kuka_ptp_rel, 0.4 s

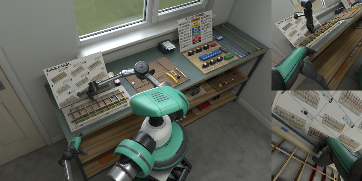R joints 108 23 -109 81 69 -76 88, 616 -99 896, -12 0 -99, 89 -44 -11, 14, tips 15 32 124, 23 60 124, 7 61 126, -10 43 56, -22 42 51. L joints 56 85 -66 118 125 -35 -43, 423 205 873, -4 -36 -93, -62 74 -26, 96, tips 15 12 123, 21 -106 124, 4 -106 125, -13 -107 122, -28 -104 102. Torso joints 223. Base. Camera -156 567 2106, 34 -57 -75, -84 -55 4

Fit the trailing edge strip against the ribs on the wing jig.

R: PTP_REL {A1 0.02, A2 0.02, A3 0.00, A4 0.05, A5 -0.01, A6 -0.01, A7 0.03}
R: GRIP(19.0)
R: SET_thumb({thumb_x -1.0, thumb_y -10.7, thumb_z 2.4})
R: SET_index({index_x 0.8, index_y 6.4, index_z 0.9})
R: SET_middle({middle_x 0.1, middle_y 8.6, middle_z 2.9})
